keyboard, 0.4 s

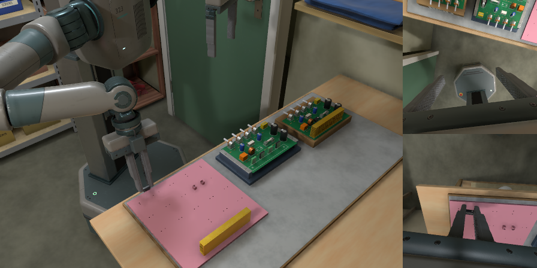R -167 697 643, 12 98 -17, 82 0 57, 19. L 52 488 1033, 0 100 0, -47 0 -88, 128. Base. Camera 753, -2 64 77, 100 2 0

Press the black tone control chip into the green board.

R> d2 i1 e2 j1 x19
